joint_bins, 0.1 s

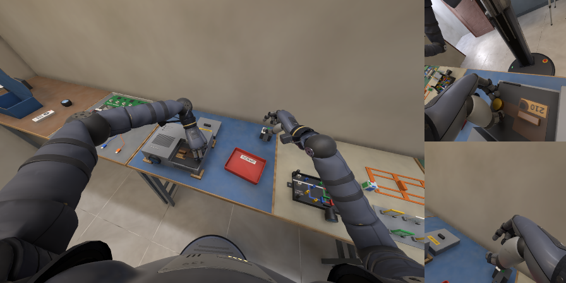R joints 14 37 -13 121 30 -47 34, 574 -186 222, 49 41 -77, 84 2 55, 16, tips 15 25 125, 15 68 126, 6 44 75, -10 40 66, -22 39 59. L joints 78 26 -97 70 121 -85 -109, 498 112 83, 0 -1 -100, 84 54 -1, 30, tips 15 -24 124, 24 -69 125, 7 -69 126, -10 -40 66, -22 -40 59. Torso joints 774. Base. Head 4 50. Camera 127 6 630, 64 5 -77, 7 -100 0

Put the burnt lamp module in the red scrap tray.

128 128 128 128 128 128 128 43 128 128 128 128 128 128 128 128 128 128 128 128 128 128 128 132 116 119 121 122 113 94 79 128 128 128 128 128 128 128 128 128 128 128 128 128 128 128 128 128 128 128 128 128
